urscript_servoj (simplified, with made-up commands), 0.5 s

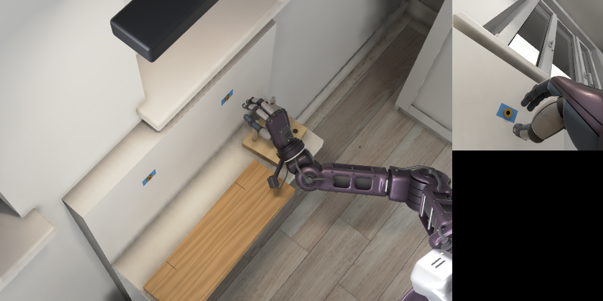R joints 27 40 -44 92 -83 -50 135, 616 -223 232, 99 2 -16, 16 -22 96, 28, tips 13 20 104, 20 60 105, 5 61 105, -8 34 56, -18 33 50. Torso joints 626. Base. Camera 188 351 1569, 27 -32 -91, -76 -65 0
servoj([0.4627, 0.6915, -0.7702, 1.6008, -1.4542, -0.8682, 2.3546])
rq_move(166)
set_thumb([0.013, 0.020, 0.104])
set_index([0.020, 0.060, 0.105])
set_middle([0.005, 0.061, 0.105])
set_ring([-0.008, 0.034, 0.056])
set_little([-0.018, 0.033, 0.050])
set_torso([0.626])
set_base([0.000, 0.000, 0.0000])

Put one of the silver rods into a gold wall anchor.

servoj([0.5198, 0.9122, -0.8269, 1.8413, -0.7543, -0.7445, 1.8199])
rq_move(175)
set_index([0.020, 0.059, 0.105])
set_middle([0.005, 0.059, 0.105])
set_ring([-0.009, 0.034, 0.055])
